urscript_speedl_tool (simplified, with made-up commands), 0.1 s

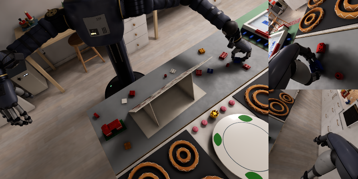R -503 461 263, 0 100 0, 29 0 -96, 96, tips 15 -12 123, 21 106 124, 4 106 125, -13 107 122, -28 104 102. L 508 770 659, 0 100 0, -93 0 36, 26, tips 15 -26 124, 24 -67 125, 6 -66 125, -10 -41 60, -21 -40 54. Base. Camera 796, -15 83 54, 98 17 0

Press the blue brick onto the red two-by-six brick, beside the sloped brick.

right: speedl(in_tool([0.000, 0.000, 0.000, 0.00, 0.00, 0.00]), a=5)
right: rq_move(0)
right: set_thumb([0.000, 0.000, 0.000])
right: set_index([0.000, 0.000, 0.000])
right: set_middle([0.000, 0.000, 0.000])
right: set_ring([0.000, 0.000, 0.000])
right: set_little([0.000, 0.000, 0.000])
left: speedl(in_tool([0.042, 0.038, -0.154, 0.00, 0.00, 0.29]), a=5)
left: rq_move(224)
left: set_thumb([0.000, 0.000, 0.000])
left: set_index([0.000, 0.000, 0.000])
left: set_middle([0.000, 0.000, 0.000])
left: set_ring([0.001, -0.005, -0.015])
left: set_little([-0.001, -0.007, -0.010])
set_base([0.000, 0.000, 0.00])
